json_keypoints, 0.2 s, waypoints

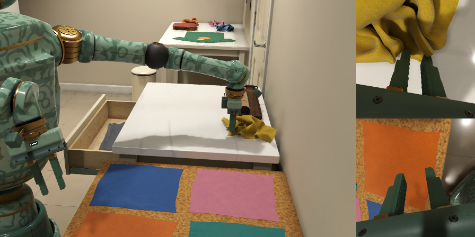R 447 -137 971, 37 1 -93, -65 -71 -27, 28. L 503 629 861, -1 0 -100, 49 -87 -1, 17. Base. Camera 1109 -621 1461, -52 76 -38, 82 57 2
{"right": {"points": [402.0, -137.7, 1082.5, 462.6, -119.9, 977.6, 431.4, -154.2, 964.8]}, "left": {"points": [503.4, 628.4, 980.7, 511.6, 612.8, 860.6, 493.8, 644.7, 860.8]}, "base": [0.0, 0.0, 0.000]}

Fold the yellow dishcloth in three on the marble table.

{"right": {"points": [402.2, -137.0, 1083.0, 462.6, -119.5, 978.0, 431.1, -153.5, 965.3]}, "left": {"points": [502.7, 630.4, 974.3, 511.9, 614.3, 854.3, 494.1, 646.2, 854.2]}, "base": [0.2, -0.2, 0.000]}
